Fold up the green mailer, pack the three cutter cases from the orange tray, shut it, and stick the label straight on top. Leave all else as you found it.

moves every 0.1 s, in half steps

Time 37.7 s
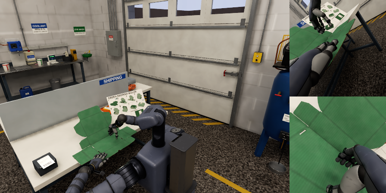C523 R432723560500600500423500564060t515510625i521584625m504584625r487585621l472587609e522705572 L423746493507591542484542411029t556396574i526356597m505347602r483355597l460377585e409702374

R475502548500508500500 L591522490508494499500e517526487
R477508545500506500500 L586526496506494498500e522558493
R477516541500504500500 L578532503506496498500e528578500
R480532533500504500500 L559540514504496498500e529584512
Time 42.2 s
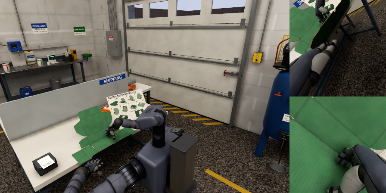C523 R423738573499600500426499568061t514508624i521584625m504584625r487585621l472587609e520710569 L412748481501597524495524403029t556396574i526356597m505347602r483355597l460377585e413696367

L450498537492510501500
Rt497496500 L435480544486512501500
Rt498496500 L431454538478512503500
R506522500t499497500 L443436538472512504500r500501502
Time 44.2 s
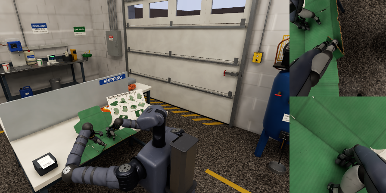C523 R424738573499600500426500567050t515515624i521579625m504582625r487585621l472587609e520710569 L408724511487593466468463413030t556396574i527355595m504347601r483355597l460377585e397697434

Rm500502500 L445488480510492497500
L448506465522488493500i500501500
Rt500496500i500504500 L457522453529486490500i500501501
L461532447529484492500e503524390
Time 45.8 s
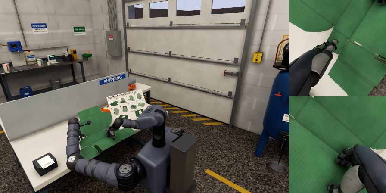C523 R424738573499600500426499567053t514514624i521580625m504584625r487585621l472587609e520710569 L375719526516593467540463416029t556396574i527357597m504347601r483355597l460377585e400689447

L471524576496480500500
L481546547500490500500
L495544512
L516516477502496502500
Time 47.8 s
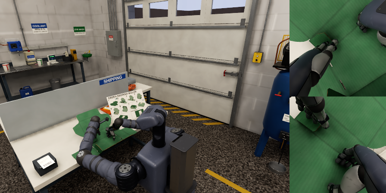C523 R424738573499600500426499567053t514514624i521581625m504584625r487585621l472587609e520710569 L406727543524593472561463430029t556396574i527357597m504347603r483355597l460377585e408693461

hold
hold
L496506506m502499499
hold
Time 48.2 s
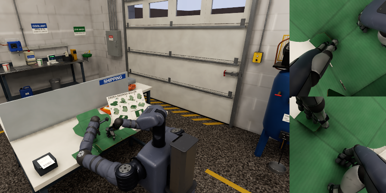C523 R424738573499600500426499567053t514514624i521581625m504584625r487585621l472587609e520710569 L405727543524593472561463430029t556396574i527357597m504347603r483355597l460377585e408693462

Lm501499498
L498502504m501499498
hold
L498502502m501499499
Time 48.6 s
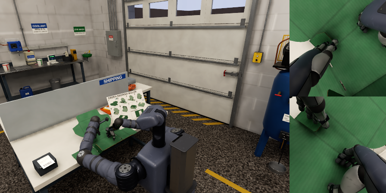C523 R424738573499600500426499567053t514514624i521581625m504584625r487585621l472587609e520710569 L405727543524593472561463430029t556396574i527357597m505347602r483355597l460377585e408693462

L493492480500504500500e485494477
L487480449500508500500e471494452
L470472434500510498500m500500501e468494442
L452472439498510498500m499501501e474490444
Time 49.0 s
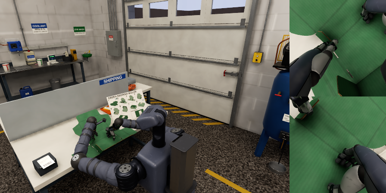C523 R424738573499600500426499567053t514514624i521581625m504584625r487585621l472587609e520710569 L402723534523593471558463427030t556396574i527357597m505346601r483355597l460377585e403692453

L445454452498510498500
L446432464498508500500
L459438475502514500500
L481466487506524500500
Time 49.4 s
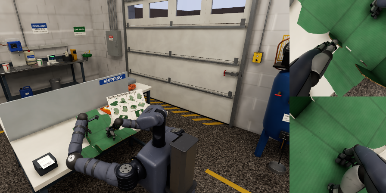C523 R424738573499600500426499567053t514514624i521581625m504584625r487585621l472587609e520710569 L391710525520593470549464421029t556396574i527357597m505347602r483355597l460377585e400686447

L492488494506532502500
L498496498508534503500
L498500500508534503500
L498500502508534503500
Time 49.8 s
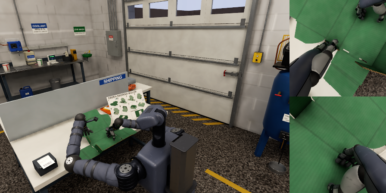C523 R424738573499600500426499567053t514514624i521581625m504584625r487585621l472587609e520710569 L391708524510595472528470409029t556396574i527357597m505347602r483355597l460377585e399687443

L498500506510536503500
L495500508510536503500
L495500510508534503500
L493500510508534503500
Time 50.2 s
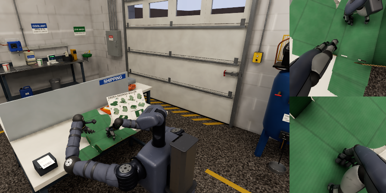C523 R424738573499600500426499567053t514514624i521581625m504584625r487585621l472587609e520710569 L390708525500597477503477403029t556396574i527357597m505347602r483355597l460377585e399689442

L495502510506524500500
hold
L498502504500502500500
hold
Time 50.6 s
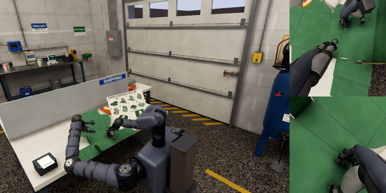C523 R424738573499600500426499567053t514514624i521581625m504584625r487585621l472587609e520710569 L389708526498598479495479402029t556396574i527357597m505347602r483355597l460377585e399689443

hold
Lt505504502i499502503m500501501
Lt520524515i498510511m500509508r500503504l501501501
Lt519553534i496525521m499523517r502512511l503504505
Lt492579544i495532522m499532518r504527520l507510511
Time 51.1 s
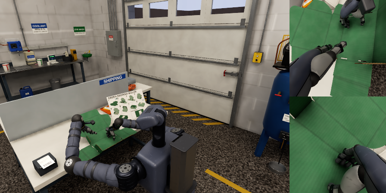C523 R424738573499600500426499567053t514514624i521581625m504584625r487585621l472587609e520710569 L389708526498598479495479402041t575419589i525368609m504358612r483359602l461378587e399689443

Lt447589535m500534513r504529518l509512512
Lt447563517i498514507m500521507r503519510l508513511
Lt462534501m500512502r501513505
Lt485514497m500505501l502505504
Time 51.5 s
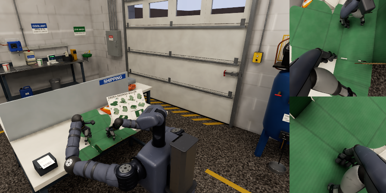C523 R424738573499600500426499567053t514514624i521581625m504584625r487585621l472587609e520710569 L389708526498598479495479402096t523506625i521394624m504391625r487389620l470393601e399689443

Lt492506498
L497504512502510502500
L494504524505524508500
L494504532505530512500
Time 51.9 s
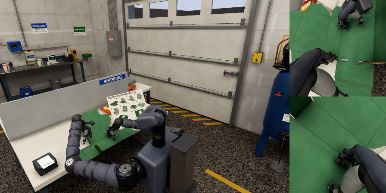C523 R424738573499600500426499567053t514514624i521581625m504584625r487585621l472587609e520710569 L389708527496598481490480402096t516512623i521396625m504394625r487393621l471395602e399689444

L492504534505532512500
L492506534507532510500
L492506534507532512500
L492506534507534512500
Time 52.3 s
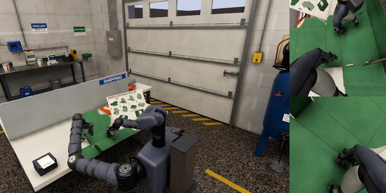C523 R424738573499600500426499567053t514514624i521581625m504584625r487585621l472587609e520710569 L387708534483598489468484407096t515512623i521396625m504394625r487393621l471395602e401689450

L492506534507534512500e509492523
L492506532507532512500e507490516
L490504531507532512500
L490504531507532512500
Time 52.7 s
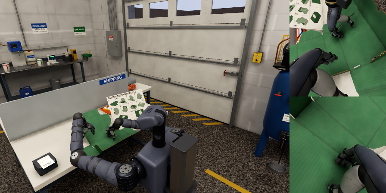C523 R424738573499600500426499567053t514514624i521581625m504584625r487585621l472587609e520710569 L385709542471596501445484418096t515512623i521396625m504394625r487393621l471395602e403687454

L492506534507532510500
L492528534504524506500
L492556536498512502500
L494570528496506500500
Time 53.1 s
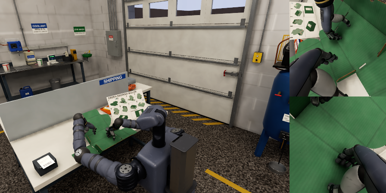C523 R424738573499600500426499567053t514514624i521581625m504584625r487585621l472587609e520710569 L384715549467594509432483429096t515512623i521396625m504394625r487393621l471395602e407688461

L497564516
L498542506
hold
hold
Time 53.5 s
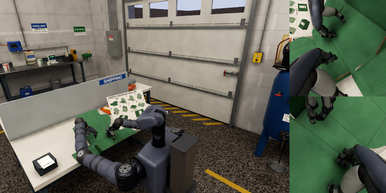C523 R424738573499600500426499567053t514514624i521581625m504584625r487585621l472587609e520710569 L384724551467594509431482430096t515512623i521396625m504394625r487393621l471395602e408692462

L498502502
hold
Lt502491501m500510500
Lt503481502m500519501
Lt504468503m499518501
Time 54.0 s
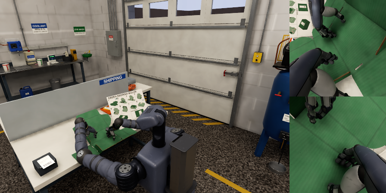C523 R424738573499600500426499567053t514514624i521581625m504584625r487585621l472587609e520710569 L384724551467594509431482429087t517502625i521396625m504404626r487393621l471395602e408692462

Lt503466501m499517499
Lt503471499m500518497
Lt502481498m501518496
Lt501490499m501517495
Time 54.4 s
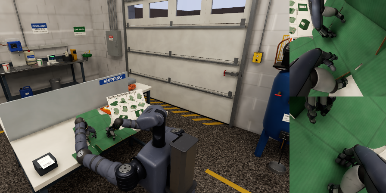C523 R424738573499600500426499567053t514514624i521581625m504584625r487585621l472587609e520710569 L384724551467594509431482429043t520468626i521396625m503425624r487393621l471395602e408692462

Lm501516493
Lm501515492
Lm501514491
Lm500513490
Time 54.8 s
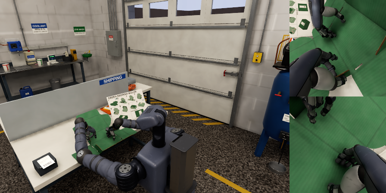C523 R424738573499600500426499567053t514514624i521581625m504584625r487585621l472587609e520710569 L384724551467594509431482429025t521462625i521396625m505448614r487393621l471395602e408692462

Lm500512489
Lt499495497m500511489
Lt498495497
Lt496493497
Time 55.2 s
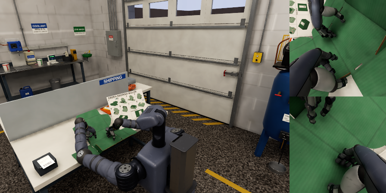C523 R424738573499600500426499567053t514514624i521581625m504584625r487585621l472587609e520710569 L384724551467594509431482430026t520467625i521396625m505456605r487393621l471395602e408692462

Lt496486495
Lt496479493
L502500500500498498500t496474490
L513504491496498494500
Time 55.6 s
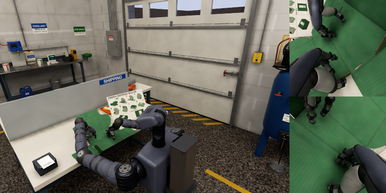C523 R424738573499600500426499567053t514514624i521581625m504584625r487585621l472587609e520710569 L384724551467594508431482429025t518466625i521396625m505456604r487393621l471395602e408692462

L521510483493498492500t493491498
L525514484493498490500t495484496
L525520484493496490500t499477493
L523524483491496489500t502472491
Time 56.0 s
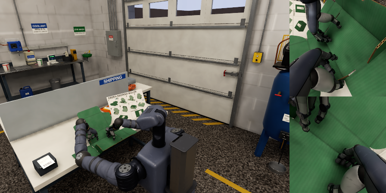C523 R424738573499600500426499567053t514514624i521581625m504584625r487585621l472587609e520710569 L389726547472596503432482429026t511467626i521396625m505457602r487393621l471395602e407695459

L521530485491498489500
L517538489491498489500t506471491
L512542493491498489500
L506546496493498490500
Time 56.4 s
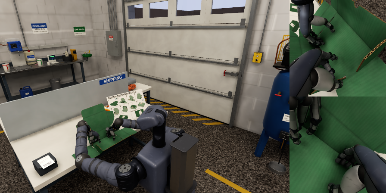C523 R424738572499600500426499567053t514515624i521581625m504584625r487585621l472587609e520711569 L394731543478597496431482430026t508467626i521396625m505455602r487393621l471395602e406698458

L500548498495498492500
L492546497
L490542499
Lt502494498
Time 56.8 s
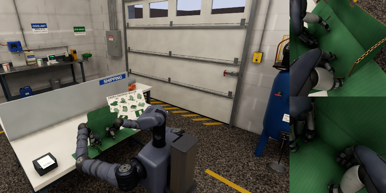C523 R424738572499600500426499567053t515516624i521584625m504583625r487585621l472587609e520711569 L395736542480598495431483430025t510465626i521396625m505453603r487393621l471395602e407701458

L490530499t503497498
Lt503500499
Lt504495498
Lt506487497
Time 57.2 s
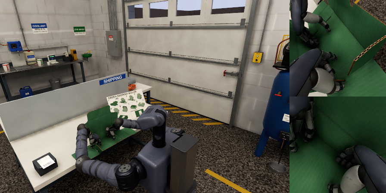C523 R424738572499600500426499567053t515516624i521583625m504583625r487585621l472587609e520711569 L395736542482598496431485430030t510472626i521395624m505458602r487393621l471395602e407702457

Lt508479495
R500516502 Lt511471492
R502496498500504498500
R506470494 Lt507486498
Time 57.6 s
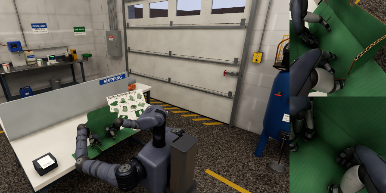C523 R425738572500600500427500568056t515513624i521584625m504584625r487585621l472587609e520710569 L395736542482598496430485430028t512468626i521395624m505455603r487393621l471395602e407702457

R518440495504492504500t500497500r500499500l500499500 Lt509479494
R532426498506480506500t500498500i500501500l501500500 Lt509477493
R542422503505470508500 Lt509475493
R546420505505466510500 Lt510473492
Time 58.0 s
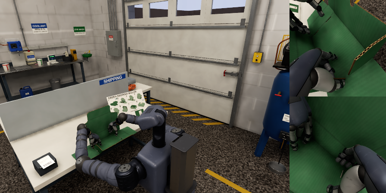C523 R431722571495600503419494558059t515510624i521584625m504584625r487584621l473587609e526706574 L395736543482598496430485430028t513468626i522395625m505455603r487393621l471395602e407701457

R550424505507466510500 Lt511472491
R554436509507464510500
R565466516503464510500
R577494523499464508500
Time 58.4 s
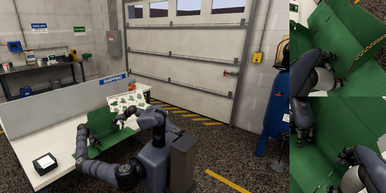C523 R441709572486599506408484537059t515510624i521585625m504584625r487584621l473587609e542703579 L395736542482598496430484430027t514467626i522395624m505454603r487393621l471395602e407701457

R580504527499464508500
R580504527501462508500
R581504525501462508500
R571504523500468506500
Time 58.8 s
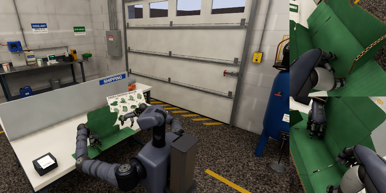C523 R460708577478597503403478510059t515510624i521585625m504584625r487584621l473587609e566705578 L395736543482598496430484430027t514467626i521395625m505454604r487393621l471395602e407701457

R537504514500482502500
Re514492499 L492528499
hold
hold
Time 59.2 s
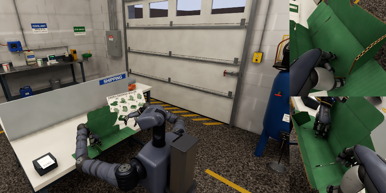C523 R467708579475597500403475498059t515510624i521585625m504584625r487584621l473587609e572704578 L395736543482598496430485430026t515466626i522395625m505453604r487393621l471395602e407701458

R498504504t502500500i500501500
Rt521508501i501511499m500507501r500502500
Rt546533492i502527494m500520502r499515500l498505498
Rt552557475i505547480m500545495r498533495l493516493
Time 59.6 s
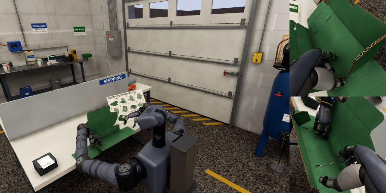C523 R467708579476597500403476499058t551529622i522605622m504599627r487595622l472590608e572704578 L395736543482598496430484430026t515466626i522395625m505453604r487393621l471395602e407701458

Rt530571459i505542477m500558478r496550481l490526486
Rt493566456i503528480m500539481r496542478l490528480
Rt482540472l494518485
Rt485515491i501505494m500508492r499509491
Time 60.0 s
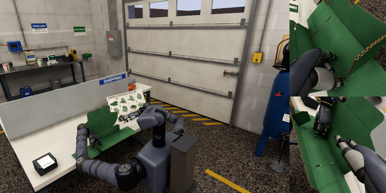C523 R467708579476597500403476499027t560602574i526642599m504648608r483643600l461620588e572704578 L395736543482598496430484430026t515466626i522395625m505453604r487393621l471395602e407701458

Rt493503500l499504496
Rt497501500
Rt498501500l500502498 L494526500494498504500
Rl500500499 L494526500492498505500
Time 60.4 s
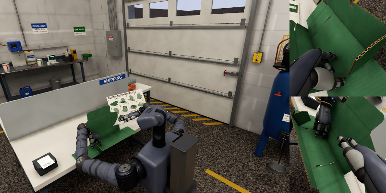C523 R467708579476597500403476499029t556604574i527643597m504653602r482645597l460623585e572704578 L395736543481598496430483431026t515465626i521396625m505453604r487393621l471395602e407701458

L494524500492498507500
L494524500490498507500t504495497
L494524502490500507500t504500499
L494524502492500507500t503501499
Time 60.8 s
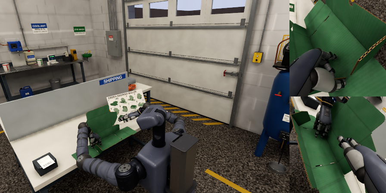C523 R467709579476597500403476499029t555604575i527643597m504653602r482645597l460623585e572704578 L395736543479598493429480432028t516469626i522395624m505457604r487393621l471395602e408700460

Lt503493498
Lt503487496
Lt504480495
hold
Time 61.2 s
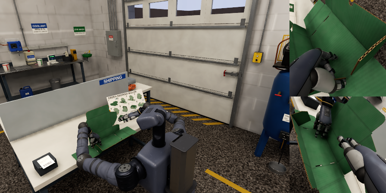C523 R467708579476597500403476499029t555604575i527643597m504653602r482645597l460623585e572704578 L395736543479597493429480432027t517468626i522395625m505456604r487393621l471395602e408699460

Lt501492499
Lt501486497
R508510501 L494526498t502480494
R540534497498498500500 Lt502478493
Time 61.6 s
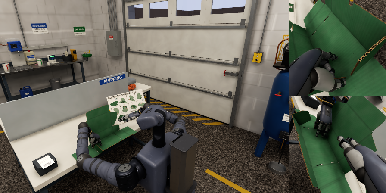C523 R469710579476597500403476498029t555604575i527643596m504653602r482645597l460623585e574704577 L395736543478597493429480432026t516467626i522395625m505455604r487393621l471395602e408699460

R573554491498494500500 Lt502478493
R587560490500494500500 Lt501477493
R585560487500494500500 Lt501477492
R583562487498494500500
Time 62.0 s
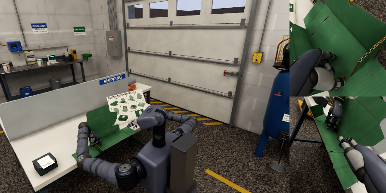C523 R488723575475597499403475494029t555604575i527643596m504653602r482645597l460623585e597699569 L395736543478597493429479432025t516465626i521396625m505454604r487393621l471395602e408699460

R583562487498494498500
R583562487500494498500
R569564490500494500500
R524576496
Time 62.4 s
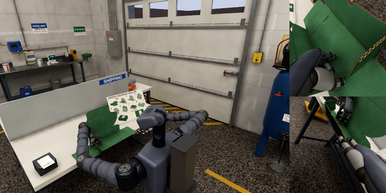C523 R504736573475597498404475490029t555604575i527643596m504653602r482645597l460623585e612677558 L395736543478597493429479432025t516465626i521395624m505454605r487393621l471395602e408699460

R476582498
R442572500498500496500
R433540512501498492500
R448486537503494482500e440580534
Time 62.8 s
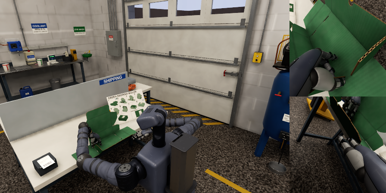C523 R495749573478597497403478489029t555604575i527643596m504653602r482645597l460623585e605695564 L395736543478597493429479432025t516465626i521395625m505454604r487393621l471395602e408699460

R460444556504490474500
R459428551504488470500
R450430535506488468500m500501499
R441434516508488466500
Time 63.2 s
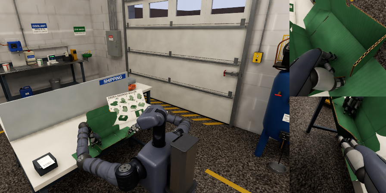C523 R485733583502600500402502480029t555604575i527643596m505652604r483645597l460623585e584706573 L395736543478597493429479432025t516465626i521395625m505454604r487393621l471395602e408699460

R434442500508486466500
R431452484508486466500m500502498
R436464472510486469500m500503497
R442478464510484471500i500500501m500501499
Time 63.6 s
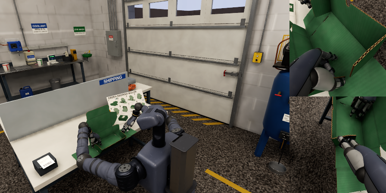C523 R474724580524597507407525472029t555604575i527642598m504654601r483645597l460623585e555703580 L395736543478597493429479432025t516465626i521395625m505454604r487393621l471395602e408699460

R453492459508484474500
R471510454505490484500i500501499
R486520461502496494500i501502498m500499500
R495516480
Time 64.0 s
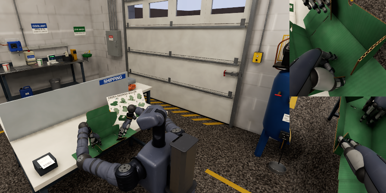C523 R468724570535593514414538466029t555604575i526644597m504653602r483645597l460623585e542701579 L395736543478597493429479432025t516465626i521395624m505454604r487393621l471395602e408699460

R496508496i501502498
hold
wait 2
Ri501500499
R496504504
